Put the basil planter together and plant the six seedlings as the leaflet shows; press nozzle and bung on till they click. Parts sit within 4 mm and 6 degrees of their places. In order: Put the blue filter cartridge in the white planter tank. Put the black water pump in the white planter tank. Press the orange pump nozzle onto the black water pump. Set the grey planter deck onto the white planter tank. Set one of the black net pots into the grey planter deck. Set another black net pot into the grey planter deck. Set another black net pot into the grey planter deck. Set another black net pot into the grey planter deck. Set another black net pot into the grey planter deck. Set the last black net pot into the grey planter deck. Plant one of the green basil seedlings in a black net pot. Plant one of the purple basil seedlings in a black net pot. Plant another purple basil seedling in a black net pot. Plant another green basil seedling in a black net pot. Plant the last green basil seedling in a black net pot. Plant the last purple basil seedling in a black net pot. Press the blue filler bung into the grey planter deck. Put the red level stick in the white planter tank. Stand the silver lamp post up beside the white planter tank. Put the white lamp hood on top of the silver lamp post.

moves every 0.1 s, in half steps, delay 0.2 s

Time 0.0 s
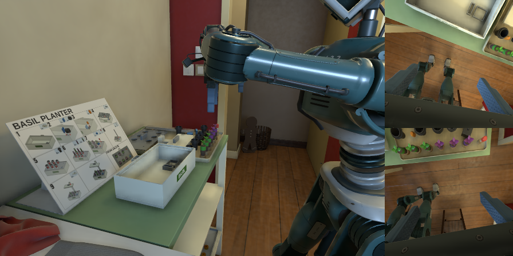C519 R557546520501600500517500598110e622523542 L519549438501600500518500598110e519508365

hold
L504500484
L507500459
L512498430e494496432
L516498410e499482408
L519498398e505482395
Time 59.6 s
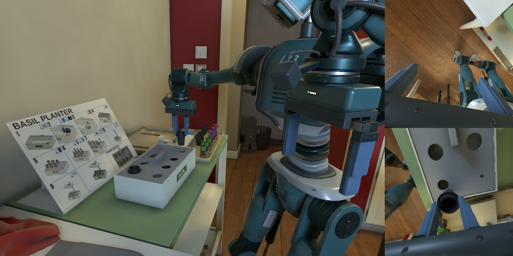C519 R490581466500600501406500533034e514538537 L547549330500600500475500597110e606519291

R467502396e434500409
R467500395e441488408
R468502397e450484408
R468502399e459490406
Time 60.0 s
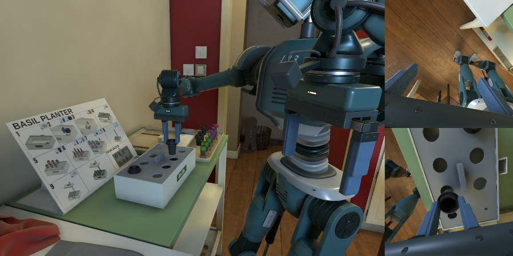C519 R483582444500600501406500533034e497543516 L547549330500600500475500597110e606519291

R468506402e469496409
R476512423e483504427
R483516449
R492512476
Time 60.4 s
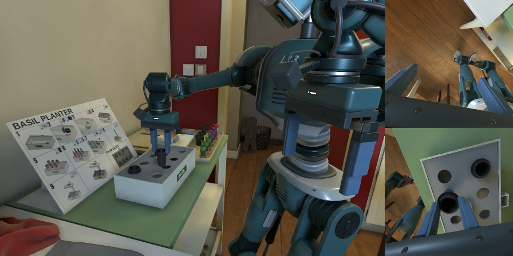C519 R476582422500600502406499533034e488540495 L547549330500600500475500597110e606519291

hold
hold
hold
hold
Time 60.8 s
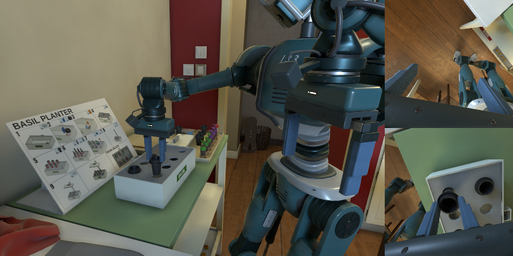C519 R474584415499600501406499533034e487542488 L547549330500600501475500597110e606519291

hold
hold
R499500502
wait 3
R501516503
R501532503
R501542503
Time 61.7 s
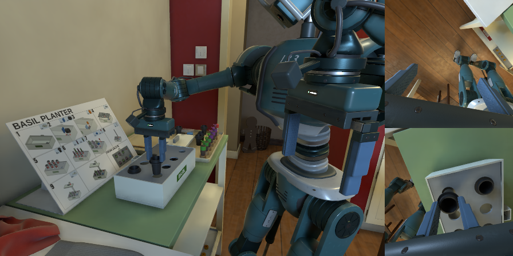C519 R474584416499600501405499533034e487542489 L547549330500600501475500597110e606519291

R499542502
R500538500
R500530500
hold
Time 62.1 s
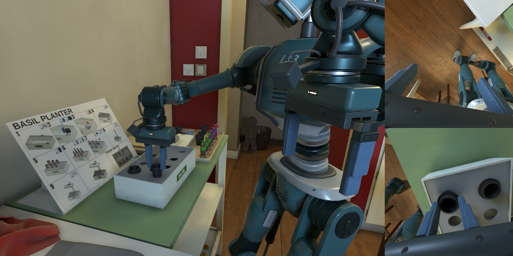C519 R474592416500600501405499533034e488545489 L547549330500600501475500597110e606519291

R500504500
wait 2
R500500500
R500500500500500500511
hold
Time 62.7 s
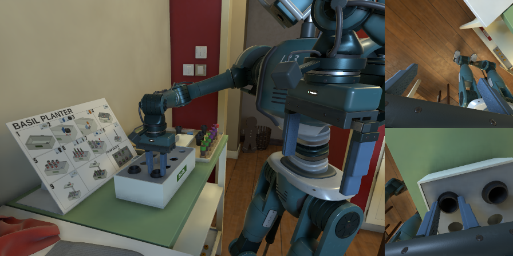C519 R474596416500600501405499533034e489547490 L547549330500600501475500597110e606519291

hold
hold
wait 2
R501474503
R505452513
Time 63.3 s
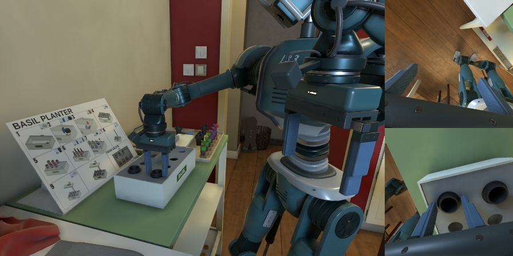C519 R474596416500600501405499533045e489547490 L547549330500600501475500597110e606519291

R514454547
R525472584500500500504
R531488605
R533498605e539488602
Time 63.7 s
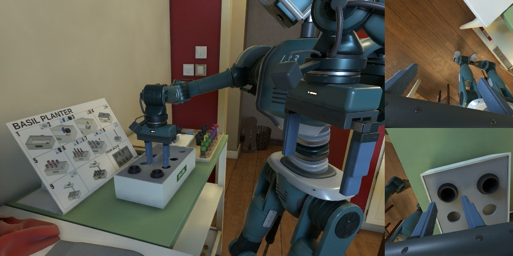C519 R476589420499600501405499533045e489544494 L547549329500600501475499597110e606519291

R533502604e547480604
R535500605e557480602
R534500606e567478598
R535500605
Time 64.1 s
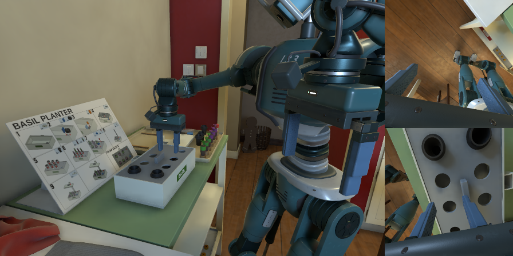C519 R482588443499600500406499533049e497542516 L547549330500600501475499597110e606519291

R533500604
R533500604
R534500606
R534500606
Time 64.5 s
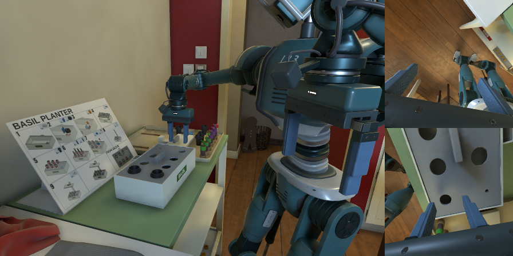C519 R490587465500600500406500533049e513536537 L547549330500600501475499597110e606519291

R534500606
R535500605
R534504606
R536506607e609436510
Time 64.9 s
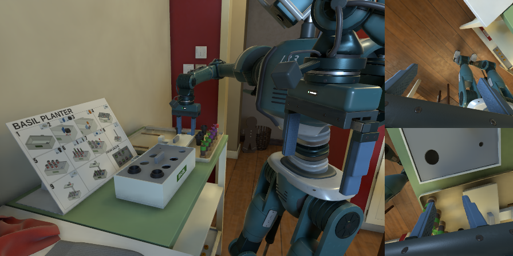C519 R497588487500600500406500533049e536523551 L547549330500600501475499597110e606519291

R534510606
R533516604
R533530599
R529540590
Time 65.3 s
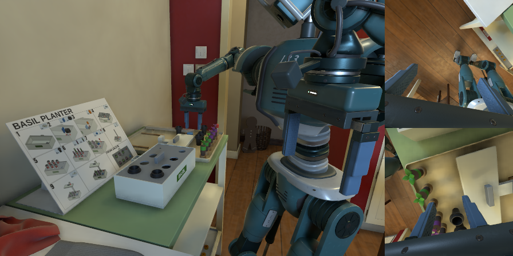C519 R504589510500600499406501533049e560509554 L547549330500600501475499597110e606519291

R520548563
R512546535
R505530512
R503510504503500499500
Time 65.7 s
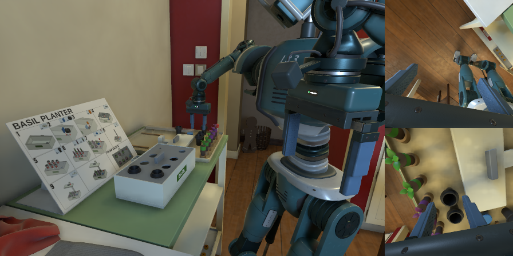C519 R510597528500600499406501534049e569502552 L548549330500600501475500597110e606519291

R500500500
hold
hold
hold
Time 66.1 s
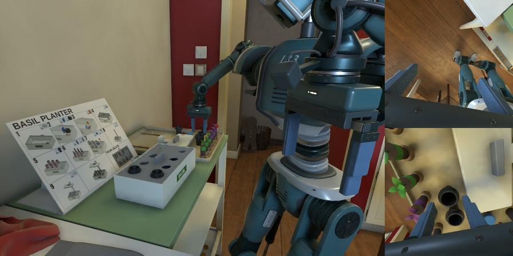C519 R511601530501600500406501533049e568503552 L547549330500600501475500597110e606519291

R499510497498500499500
R499520497e496514504
R499526497e493514505
R500522500499500502500
R502514501
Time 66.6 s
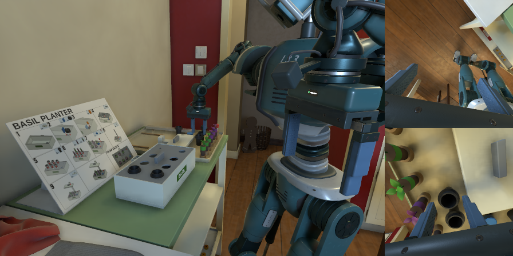C519 R511603529501600499406502533049e567504553 L547549330500600501475500597110e606519291

hold
hold
R500500500500500500482
hold
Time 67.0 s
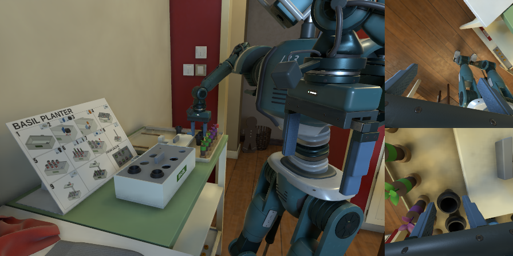C519 R511606529501600498406501533049e565505553 L547549330500600501475500597110e606519291

hold
hold
hold
hold
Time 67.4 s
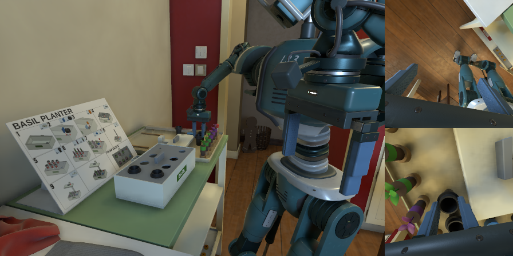C519 R511606529501600498406501533033e565505553 L547549330500600501475500597110e606519291

R498472499
R494442495
R485418481
R471410463
R455424446
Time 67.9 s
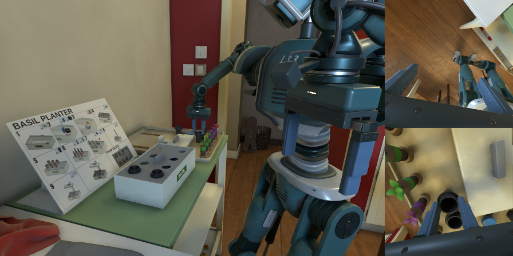C519 R510600529500600499406501533033e568503553 L547549330500600501475500597110e606519291

R441444430
R431468419
R427484413
R429494409
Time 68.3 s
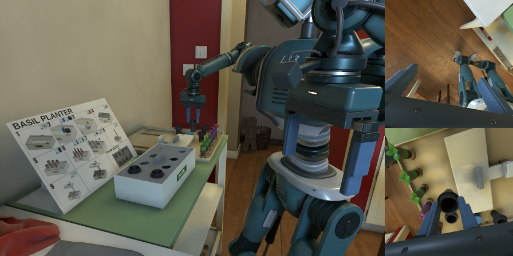C519 R502584519500600499406501533033e564506553 L548549330500600501475500597110e606519291

R432500408
R436502408
R438500404e390566456
R444500401e393558442
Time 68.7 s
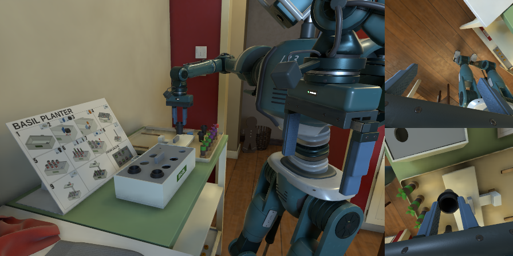C519 R485582497501600499406501533033e534524550 L547549330500600500475500597110e606519291

R450500399e401548435
R454500399500500500500e407540427
R457500398e413532419
R461502394
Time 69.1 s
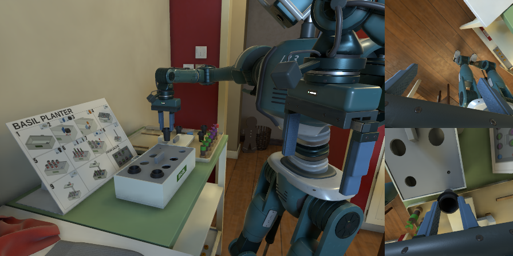C519 R475582479501600500406501533033e517533540 L547549330500600500475500597110e606519291

R464502393500500500500
R466502394
R468506399
R475512420
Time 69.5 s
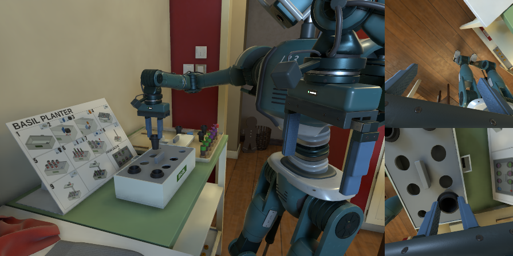C519 R466582456501600500406501533033e500539522 L547549330500600500475500597110e606519291

R482516446
R490512475
hold
hold
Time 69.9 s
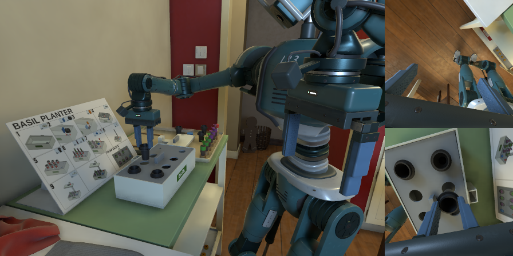C519 R461584439501600501406501533033e492542506 L547549330500600501475500597110e606519291

hold
R500514500
R499530502499500502500
R501542503
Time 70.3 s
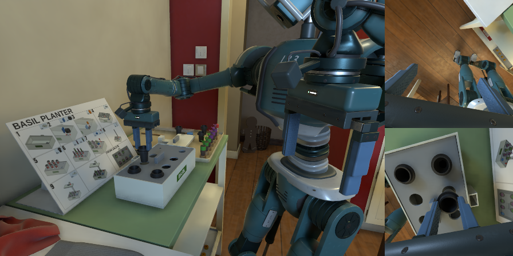C519 R460585438501600501406500533033e492542505 L547549330500600501475500597110e606519291

R501544503
R500538500
R500530500
R500516500
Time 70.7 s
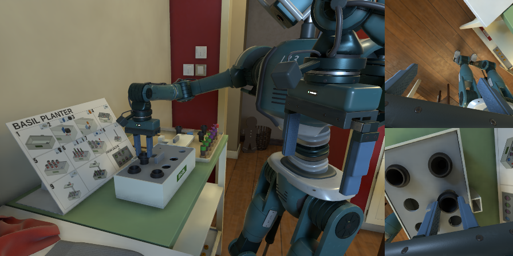C519 R460592438500600500406500533033e493545506 L547549330500600501475500597110e606519291

hold
hold
R500500500502500501512
hold
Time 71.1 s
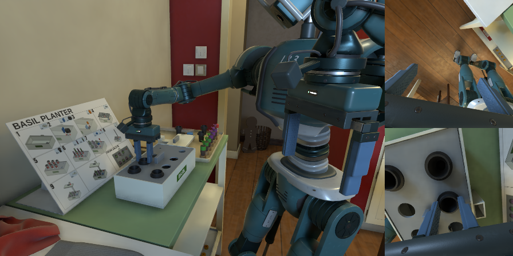C519 R460596438500600500405500533033e493547506 L547549330500600501475500597110e606519291

hold
hold
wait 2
R500476500
R500454500
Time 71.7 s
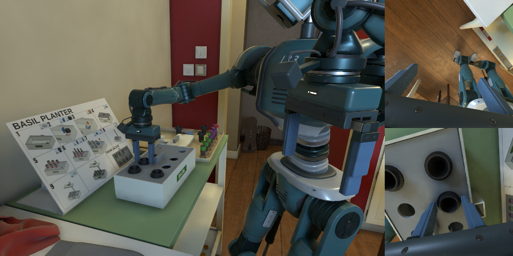C519 R460596438499600501406499533045e493547506 L547549330500600501475500597110e606519291

R500444500e492472503
R500452500
R500472500
hold
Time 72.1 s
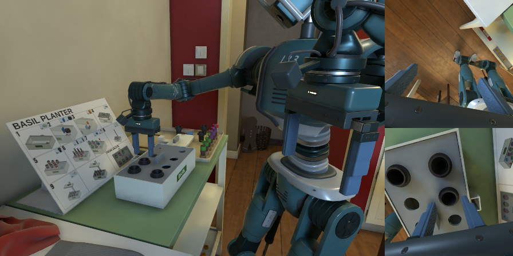C519 R460589438499600501405499533045e492544506 L547549330500600501475500597110e606519291

R500500500
hold
B499500498
B490502489
B476505473
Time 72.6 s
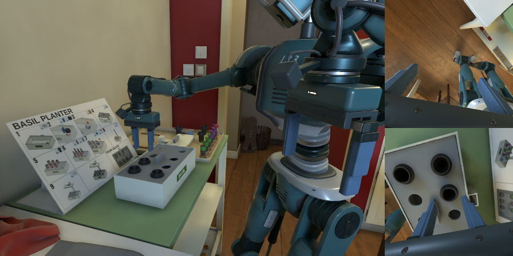C519 R460585438499600501406499533045e492542506 L547549330500600501475500597110e606519291

B465507459
B464508456
B473506467
B487503485
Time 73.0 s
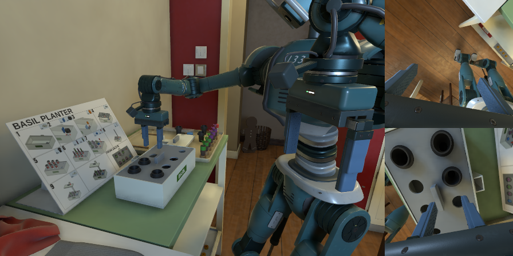C519 R470585448500600501408499539045e506542512 L549549333501600501482499598110e605519290

hold
hold
hold
hold
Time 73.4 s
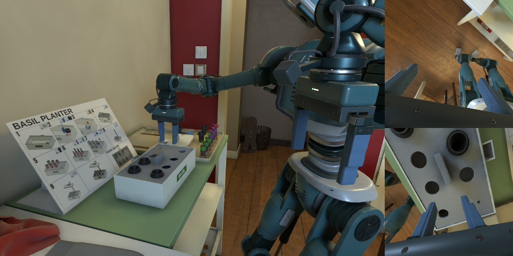C519 R480585455499600501411499545045e519542518 L552549336500600500488500599110e604519289

hold
hold
R502500505500500500504
R512502526
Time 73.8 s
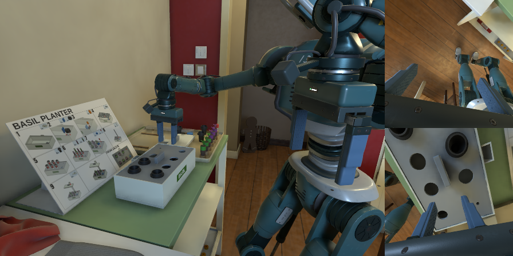C519 R479585455499600501411499545045e519542517 L551549336500600501488500599110e604519289

R523502554500498500500
R532504579500496500500
R539504597498496499500
R544506605498496499500
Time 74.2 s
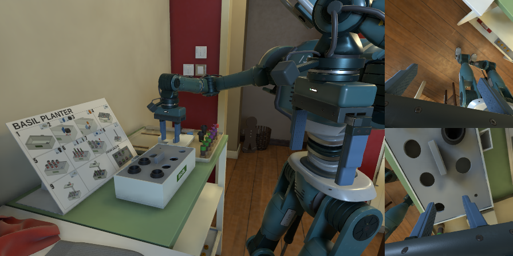C519 R482585463499600501410499544049e522542522 L551549336500600501488499599110e604519289

R544506605500496500500
R542504604500496500500
R541504605501496498500
R543506606501496498500
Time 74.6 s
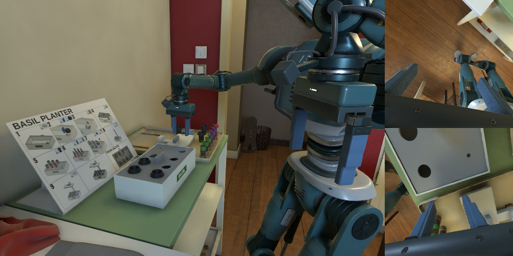C519 R491587485499600500409499541049e538539540 L551549336500600501488499599110e604519289

R544506605500496500500
R544506605500496500500
R543508606500496500500
R542514604501496498500
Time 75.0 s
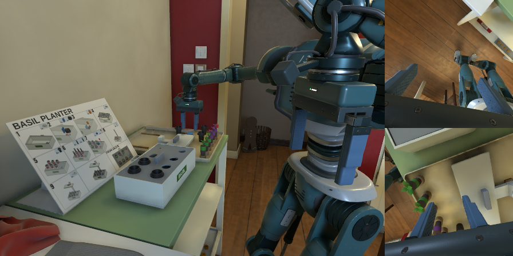C519 R502588510500600499408500538049e562528555 L551549336500600501488499599110e604519289

R541518601501496498500
R542528599500496500500
R539538593500496500500
R529546568e529486501
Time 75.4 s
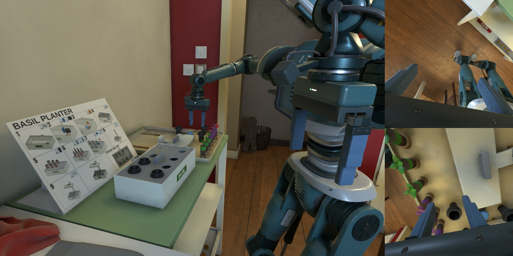C519 R509591529500600499407501536049e575519557 L551549336500600501488499599110e604519289

R516546539500498500500
R505528516
hold
hold
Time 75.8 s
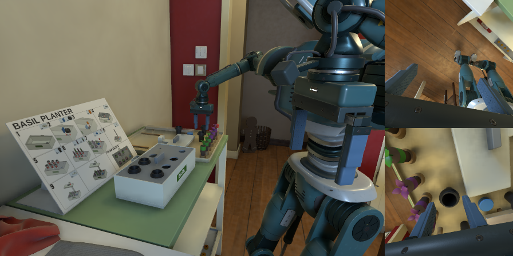C519 R515601542500600498406501534049e581515558 L551549336500600501488500599110e604520289

hold
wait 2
R496500498
hold
R498500499
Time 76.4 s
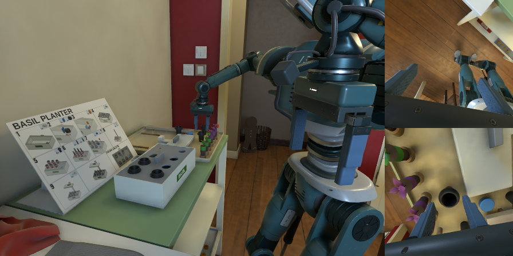C519 R514601542500600499406501534049e581515558 L551549336500600501488500599110e604520289

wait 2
R500510500501498498500
R500520500
R500526500
R500524500502500501500
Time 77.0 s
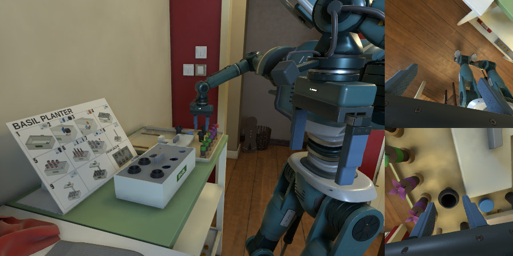C519 R514602541501600499406501533049e580515558 L551549336500600501488500599110e604520289

R500514500
R500504500
hold
R500500500500500500482
